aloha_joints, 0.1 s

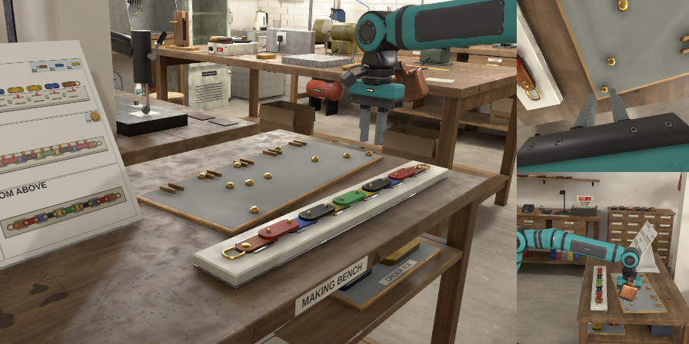R joints 31 17 81 0 82 78, 725 -396 52, 0 1 -100, 95 -32 0, 25. Camera 512 704 333, 38 -87 -32, -91 -41 2
[0.538, 0.304, 1.411, 0.004, 1.428, 1.362, 0.23]

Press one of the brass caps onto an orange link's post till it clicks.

[0.538, 0.306, 1.410, 0.001, 1.420, 1.362, 0.23]
